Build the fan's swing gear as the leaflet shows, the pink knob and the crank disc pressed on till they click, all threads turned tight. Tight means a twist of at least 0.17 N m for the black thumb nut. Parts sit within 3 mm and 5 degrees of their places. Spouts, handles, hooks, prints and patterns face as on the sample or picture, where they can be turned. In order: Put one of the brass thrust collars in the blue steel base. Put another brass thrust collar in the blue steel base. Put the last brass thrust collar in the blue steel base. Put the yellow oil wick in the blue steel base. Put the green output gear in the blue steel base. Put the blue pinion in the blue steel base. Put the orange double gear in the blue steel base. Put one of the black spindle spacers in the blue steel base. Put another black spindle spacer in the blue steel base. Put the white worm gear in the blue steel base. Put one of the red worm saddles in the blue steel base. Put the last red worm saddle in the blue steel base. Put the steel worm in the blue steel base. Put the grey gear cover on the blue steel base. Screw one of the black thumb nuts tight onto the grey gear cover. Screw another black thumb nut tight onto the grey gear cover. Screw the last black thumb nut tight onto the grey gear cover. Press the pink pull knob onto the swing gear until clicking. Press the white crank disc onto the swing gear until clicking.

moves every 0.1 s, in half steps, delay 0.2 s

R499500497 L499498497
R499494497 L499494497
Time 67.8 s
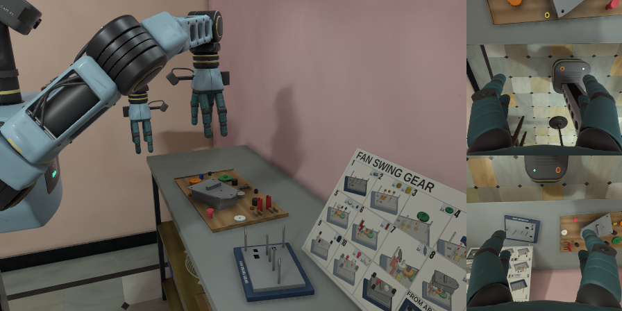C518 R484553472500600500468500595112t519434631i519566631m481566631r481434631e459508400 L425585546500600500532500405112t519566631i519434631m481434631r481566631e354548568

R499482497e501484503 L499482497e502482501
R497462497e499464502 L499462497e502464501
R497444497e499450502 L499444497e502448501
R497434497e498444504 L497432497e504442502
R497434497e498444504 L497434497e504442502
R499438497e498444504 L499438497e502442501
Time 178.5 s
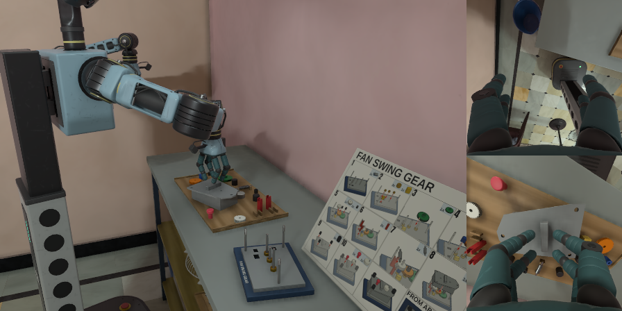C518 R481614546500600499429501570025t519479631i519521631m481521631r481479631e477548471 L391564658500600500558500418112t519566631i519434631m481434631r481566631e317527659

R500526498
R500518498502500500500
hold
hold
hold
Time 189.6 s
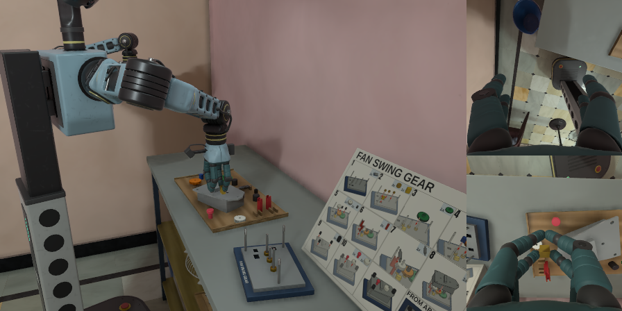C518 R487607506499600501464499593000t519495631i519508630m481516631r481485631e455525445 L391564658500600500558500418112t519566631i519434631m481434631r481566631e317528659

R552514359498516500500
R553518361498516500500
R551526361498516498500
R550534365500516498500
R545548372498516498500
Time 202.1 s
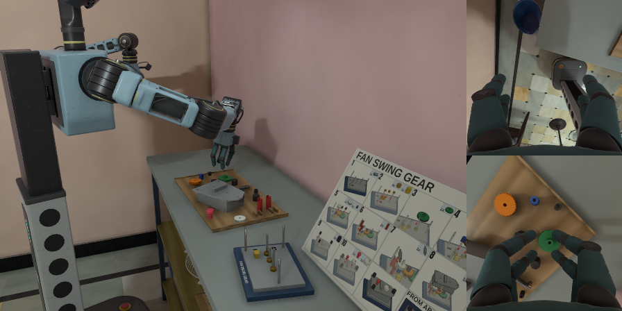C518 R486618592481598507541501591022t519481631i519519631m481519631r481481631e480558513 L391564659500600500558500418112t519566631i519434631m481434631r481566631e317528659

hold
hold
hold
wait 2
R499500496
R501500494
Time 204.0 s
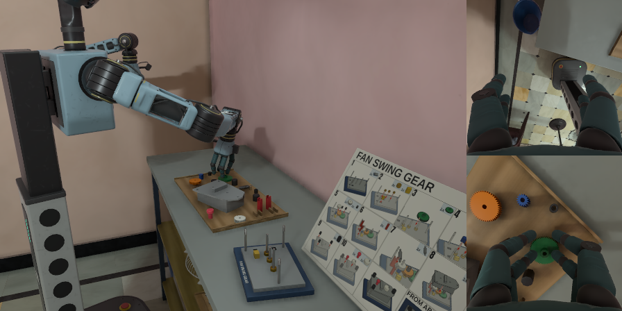C518 R485628596481598508542500591022t519481631i519519631m481519631r481481631e477562517 L391564658500600500558500418112t519566631i519434631m481434631r481566631e317528659

R500500498
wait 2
Rt500504500i500495500m500496500r500505500
hold
Rt500504500i500495500m500496500
Rt500504500i500495500m500496500r500505500
Rt500504500i500495500m500496500
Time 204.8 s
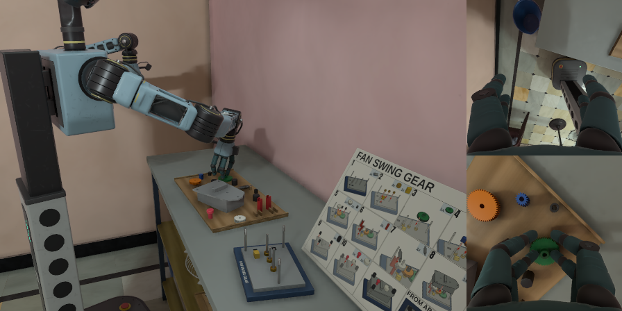C518 R485629595482598508542500591016t519484631i519516631m481517631r481483631e477562517 L391564658500600500558500418112t519566631i519434631m481434631r481566631e317528659

Rt500504500i500495500m500501500r500500501
Rt500504501i500495500m500501500r500499500
Rt500504501i500495500
Rt500505500i500495500
Rt500502500i500499500m500499500r500502500
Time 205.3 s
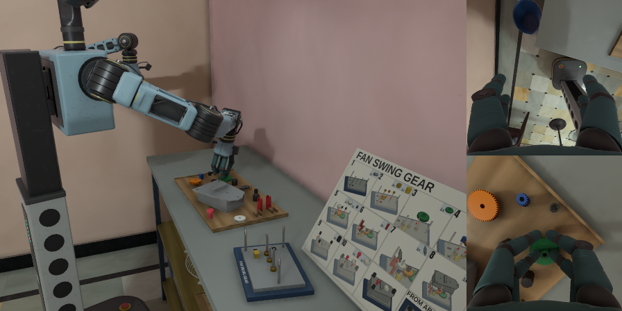C518 R485629595482598508542500591003t519489631i519509631m481516631r481486631e477562517 L391564658500600500558500418112t519566631i519434631m481434631r481566631e317528659

Rt500503498i500495497m500494498r500507498
Rt500505497i500491495m500490496r500511496
Rt500505497
Rt500502499i500497499m500496499r500504499
R499492496m500496499r500504499
R499480496
R503464481t500502499
R509446456
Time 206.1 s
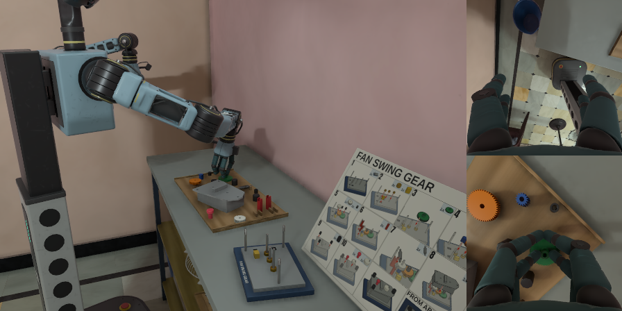C518 R485629595481598508542500591000t519493630i519505630m481515631r481487631e477562517 L391564658500600500558500418112t519566631i519434631m481434631r481566631e317528659

R515438422
R522440393500500502500
R526446370
R528456357e505466369
R529462351e497458368
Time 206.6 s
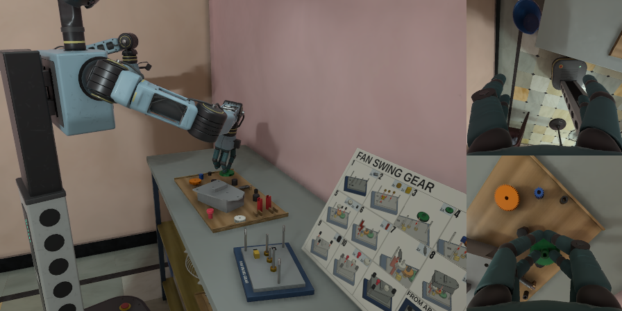C518 R488620586482598509542500591000t519493630i519506631m481515631r481487631e480559506 L391564659500600500558500418112t519566631i519434631m481434631r481566631e317528659

R528468349
R530472348
R530476348t500501499i500497498
R530480347
R528482347
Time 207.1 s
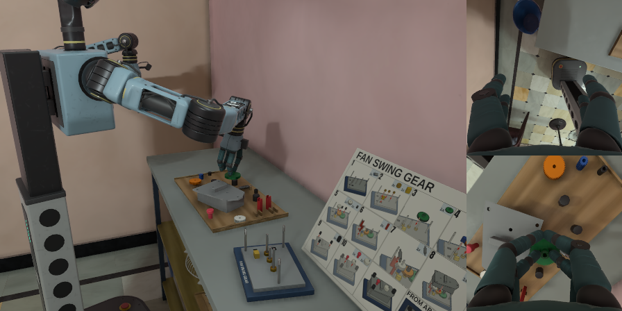C518 R493613561481598509542499591000t519493630i519506631m481515631r481487631e479552480 L391564658500600500558500418112t519566631i519434631m481434631r481566631e317528659

R530482347t500502499
R530484347
R530486348
R528488349t500502500
R528488349
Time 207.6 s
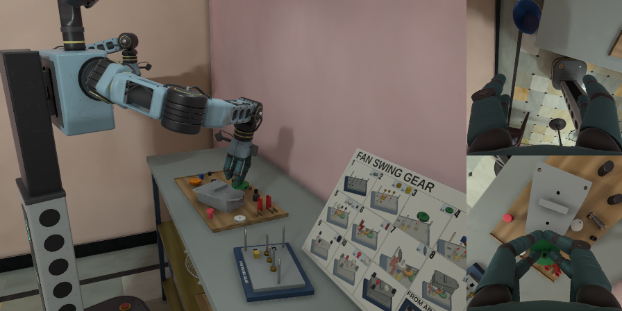C518 R500609528481598509542500591000t519492630i519505630m481515631r481487631e470540459 L391564658500600500558500418112t519566631i519434631m481434631r481566631e317528659

R528490349i500497499
R530490348
R530492348
R530494348t500502499
R528496349e471478483
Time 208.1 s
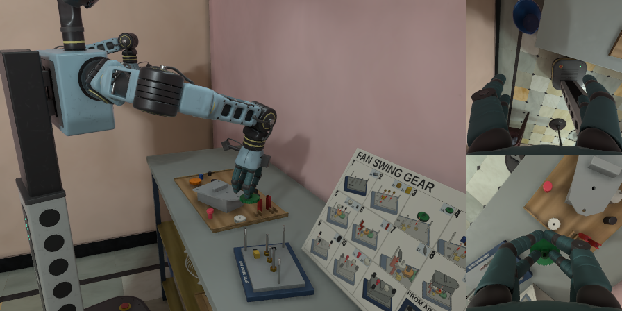C518 R505607501481598509542500591000t519492631i519506630m481515631r481487631e460528448 L391564658500600500558500418112t519566631i519434631m481434631r481566631e317528659

R528498349e480492487
R528500349e489496494
R527502353e498504498
R527506355
R523510376
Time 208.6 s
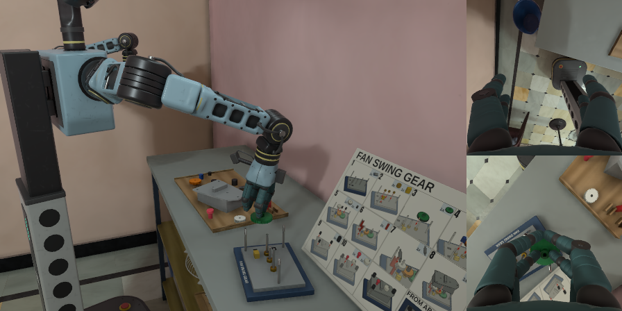C518 R512606467481598510542500591000t519493630i519506630m481515631r481487631e454524444 L391564658500600500558500418112t519566631i519434631m481434631r481566631e317528659

R518516404
R509516437
R504510467
hold
hold
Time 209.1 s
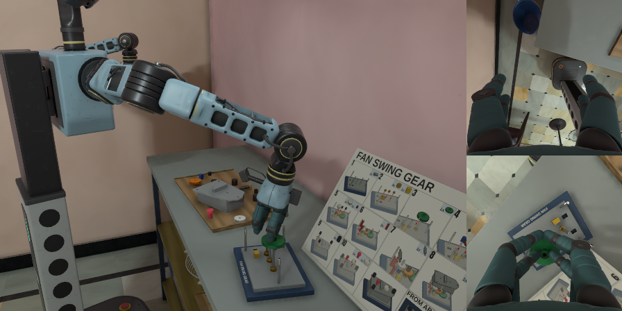C518 R517609444481598509542500591000t519493630i519506630m481515631r481487631e457527446 L392564658500600500558500418112t519566631i519434631m481434631r481566631e317528659

hold
hold
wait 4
R496498503
R497498505
hold
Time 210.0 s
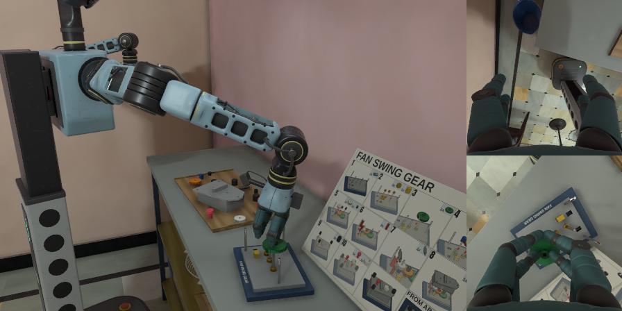C518 R517609442481598509542500591000t519493630i519506630m481515631r481487631e457527446 L392564658500600500558500418112t519566631i519434631m481434631r481566631e317528659

hold
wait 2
R496500499
R496504499
R498506498
R498506500
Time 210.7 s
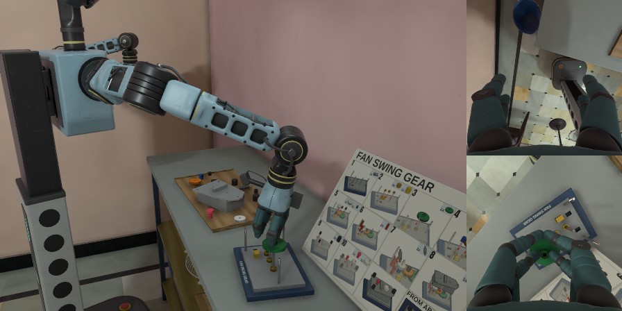C518 R517609443481598509542500591000t519493630i519506630m481515631r481487631e457527446 L392564658500600500558500418112t519566631i519434631m481434631r481566631e317528659

R498506500
R498506500
R498506500
R498508500
R498516500
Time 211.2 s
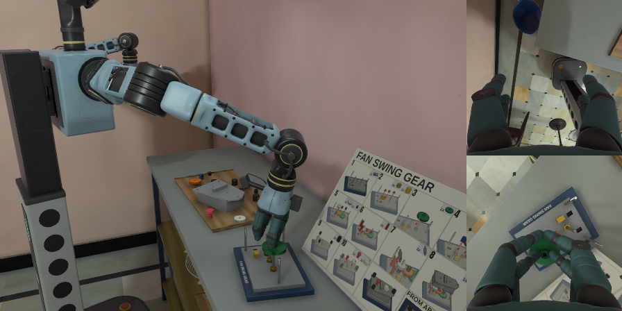C518 R517611443481598509542500591000t519493630i519506630m481515631r481487631e457528446 L392564658500600500558500418112t519566631i519434631m481434631r481566631e317528659

R498524500
R498536500
R498544500
R496546501
R498542500
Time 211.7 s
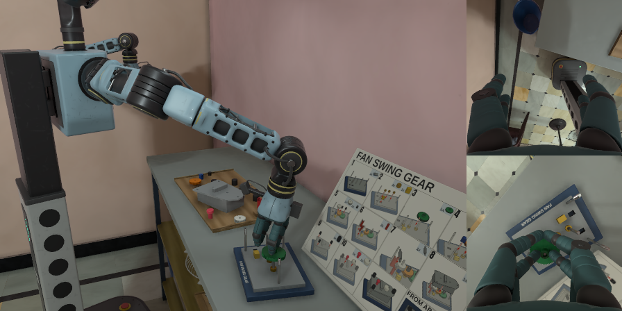C518 R517616443481598509542500591000t519493630i519506630m481515631r481487631e459529447 L392564658500600500558500418112t519566631i519434631m481434631r481566631e317528659

R498532498
R498520498
R498510500
hold
hold
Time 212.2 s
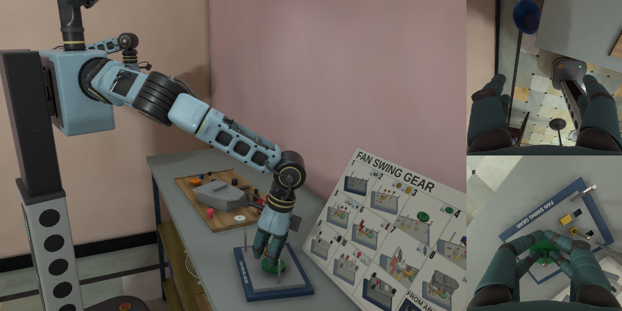C518 R517623443481598509542500591000t519493630i519506630m481515631r481486631e461533449 L392564658500600500558500418112t519566631i519434631m481434631r481566631e317528659

hold
hold
Rt500501500i500499500m500496499r500504499
Rt500496500i500505500m500499499r500500499
Rt500490501i500511501m500503500r500496500
Rt500489500i500513500m500504500r500494500
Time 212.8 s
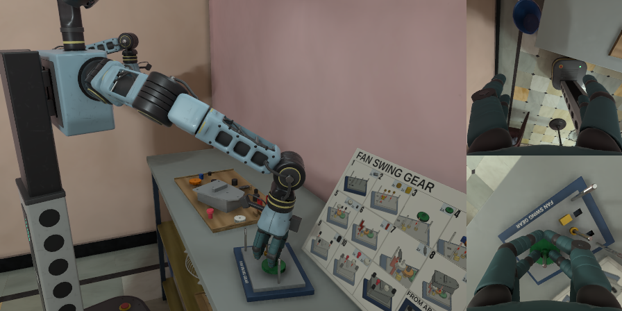C518 R517623443481598508542500591000t519492631i519506630m481515631r481486631e461533449 L392564658500600500558500418112t519566631i519434631m481434631r481566631e317528659

Rm500505500r500494500
Rt500496500i500505500m500504501r500495500
Rm500504501r500496500
Rr500497501
hold
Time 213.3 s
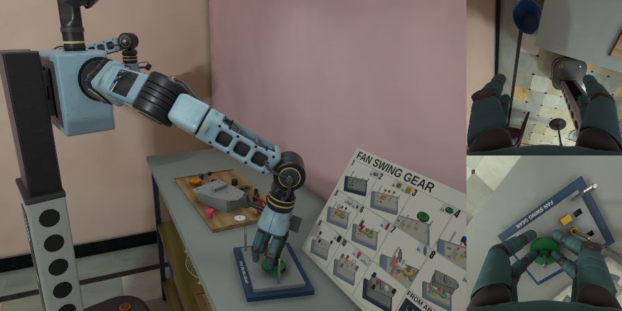C518 R517623443481598509542500591022t519481631i519519631m481519631r481481631e461533449 L392564658500600500558500418112t519566631i519434631m481434631r481566631e317528659

hold
hold
hold
R498484498m500501501
R498466498r500500501
R498436500m500499500r500501500
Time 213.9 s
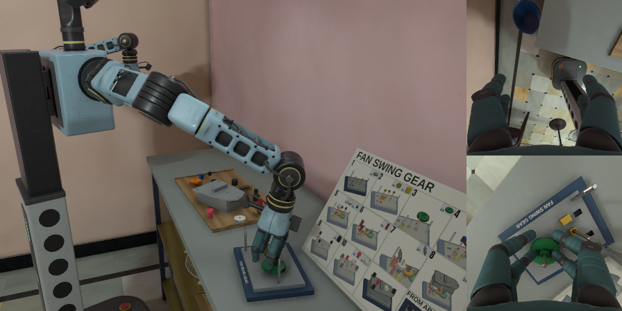C518 R517623443481598509542500591022t519480631i519519631m481520631r481479631e461533449 L391564658500600500558500418112t519566631i519434631m481434631r481566631e317528659

R493414507
R483416542500502500500r500502499
R469432580502506502500
R457456615503508504500
R452474632503510506500
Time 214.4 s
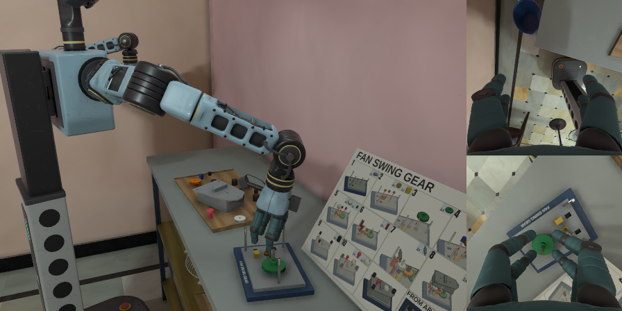C518 R516611446481598508543500590022t519480631i519519631m481520631r481480631e457527446 L392564658500600500558500418112t519566631i519434631m481434631r481566631e317528659

R449486639503510506500
R450492641505512505500
R448496641505512505500
R448498641505512505500
R448500641505510505500
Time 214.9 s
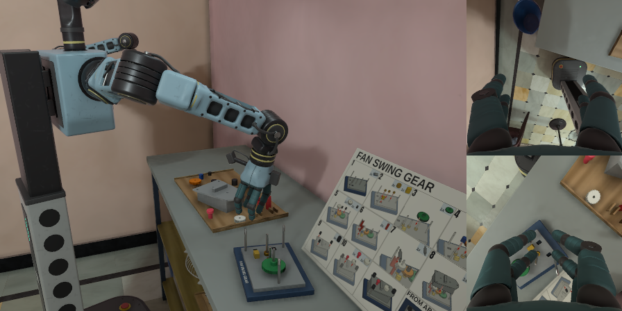C518 R507606472479597511549501587022t519480631i519519631m481520631r481480631e452521444 L392564658500600500558500418112t519566631i519434631m481434631r481566631e317528659

R448502641505510503500
R450504641505510503500
R450504641505512503500
R448506641505512505500
R450506641505512505500
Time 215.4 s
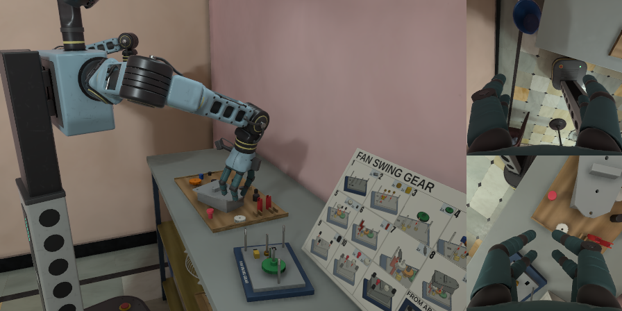C518 R498606500478597514555500584022t519480631i519519631m481520631r481480631e455524445 L391564658500600500558500418112t519566631i519434631m481434631r481566631e317528659

R449508639505510505500
R449508639505510503500
R449510639505510503500e553564558
R449510639505510503500e555564572
R449512639505510503500
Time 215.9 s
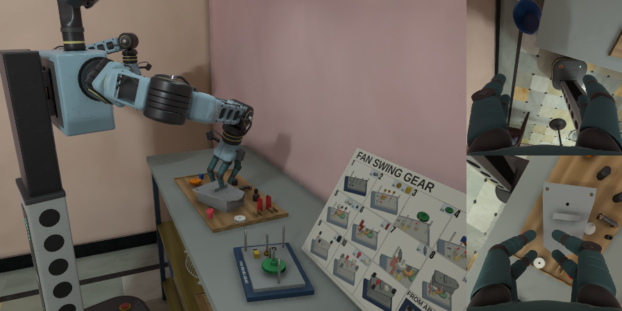C518 R488608528476595518561501579022t519480631i519519631m481520631r481480631e464534452 L391564658500600500558500418112t519566631i519434631m481434631r481566631e317528659

R451512639505510503500
R451514637504512501500
R451514637504512501500
R451518637504512501500
R449520637505510503500
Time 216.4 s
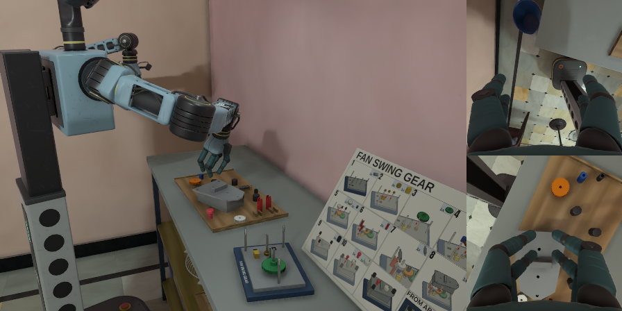C518 R478611556475595521566501575022t519480631i519519631m481520631r481480631e475548468 L391564658500600500558500418112t519566631i519434631m481434631r481566631e317528659

R451524637505510503500
R450526635505510503500
R453532628504510501500e500538614
R456538617504510501500
R467540591504508501500
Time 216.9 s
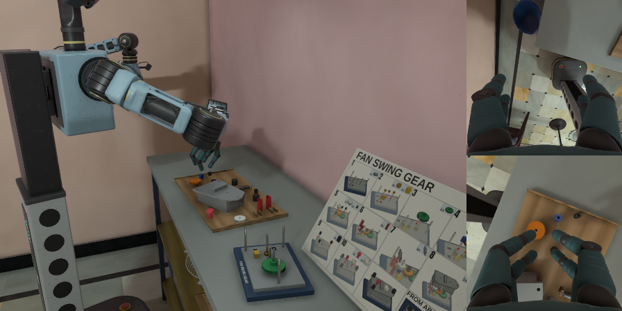C518 R470615581475594524571501570022t519480631i519519631m481520631r481480631e479559491 L391564658500600500558500418112t519566631i519434631m481434631r481566631e317528659

R478538561
R489526530
hold
R498506500
hold
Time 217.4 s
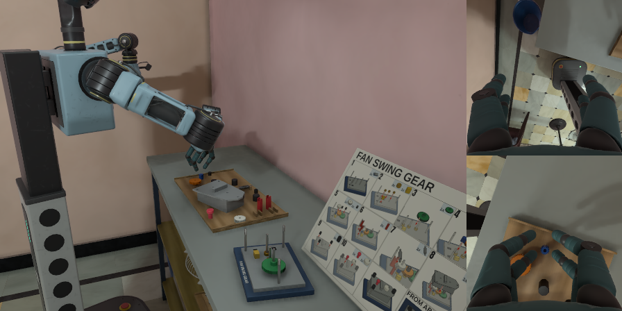C518 R463622599475593527574501567022t519480631i519519631m481520631r481480631e478565507 L391564659500600500558500418112t519566631i519434631m481434631r481566631e317528659

hold
R500500498
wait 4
R501500496
hold
hold
hold
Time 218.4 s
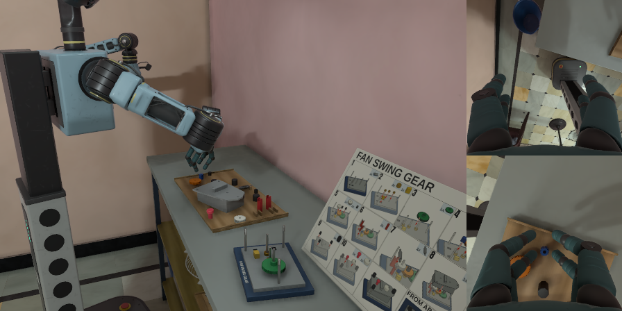C518 R463623599475593528574500567022t519480631i519519631m481520631r481480631e477565507 L391564658500600500558500418112t519566631i519434631m481434631r481566631e317528659

hold
R499510496
R499520496
R499528496
R500530498
R500526498
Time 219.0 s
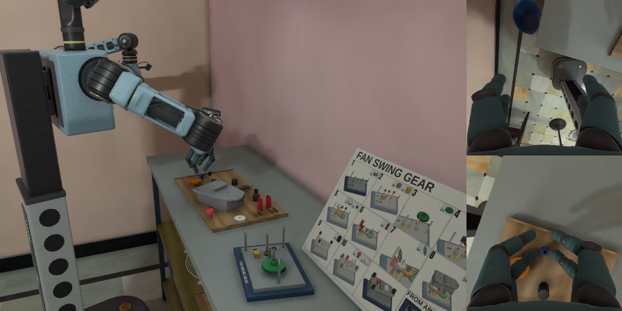C518 R463625598475593527574501567022t519480631i519519631m481520631r481480631e477566507 L391564658500600500558500418112t519566631i519434631m481434631r481566631e317528659

R500518498
hold
hold
hold
hold
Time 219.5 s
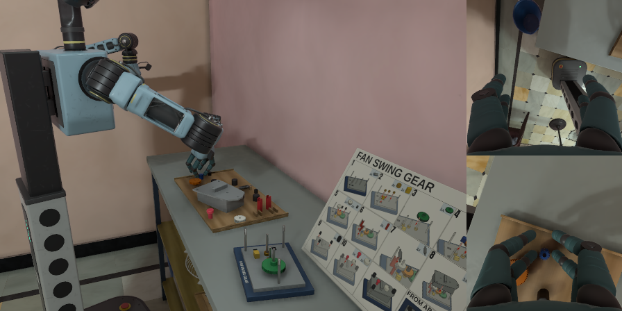C518 R464629599475593527574500567022t519480631i519519631m481520631r481480631e476567507 L391564658500600500558500418112t519566631i519434631m481434631r481566631e317528659

Rt500505500i500496500m500494500r500505500
hold
Rt500505500i500496500m500494500
Rt500505500i500496500m500494500r500505500
Rt500505500i500496500m500494500
Rt500505500i500496500m500499499r500499500
Rt500505500i500496500m500500499r500499500
